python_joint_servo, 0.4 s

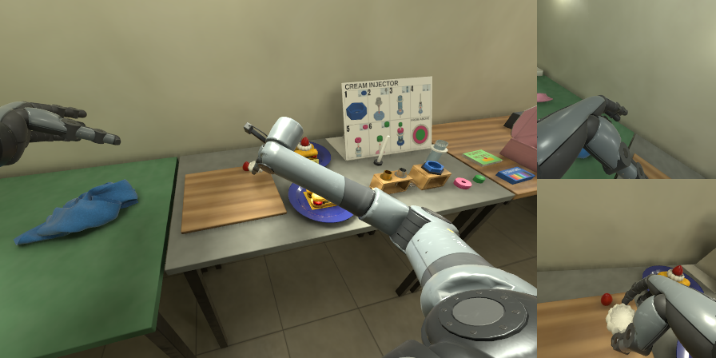R joints 36 51 -31 104 33 -77 93, 683 -236 84, 25 40 -88, 76 -65 -8, 32, tips 16 12 123, 26 78 125, 6 44 69, -13 41 62. L joints 48 69 -12 121 -123 70 -75, 574 112 331, 49 -70 -52, -84 -55 -5, 96, tips 17 13 122, 29 -106 123, 6 -107 125, -18 -107 121. Torso joints 587. Base. Head -23 39. Camera 130 -33 503, 71 -31 -63, -40 -92 0
right.servo_j([0.635, 0.883, -0.533, 1.817, 0.575, -1.341, 1.621])
right.gripper.move(0.032)
right.move_thumb(0.016, 0.012, 0.123)
right.move_index(0.026, 0.078, 0.125)
right.move_middle(0.006, 0.044, 0.069)
right.move_ring(-0.013, 0.041, 0.062)
left.servo_j([0.835, 1.208, -0.214, 2.106, -2.152, 1.221, -1.303])
left.gripper.move(0.096)
left.move_thumb(0.017, 0.013, 0.122)
left.move_index(0.029, -0.106, 0.123)
left.move_middle(0.006, -0.107, 0.125)
left.move_ring(-0.018, -0.107, 0.121)
torso.move(0.587)
base.move(0.000, 0.000, 0.000)
head.move(-0.406, 0.683)

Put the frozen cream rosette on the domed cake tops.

right.servo_j([0.465, 1.041, -0.369, 2.033, 0.621, -1.441, 1.717])
right.gripper.move(0.017)
right.move_thumb(0.017, 0.016, 0.123)
right.move_index(0.027, 0.074, 0.124)
left.servo_j([0.836, 1.208, -0.214, 2.106, -2.152, 1.222, -1.303])
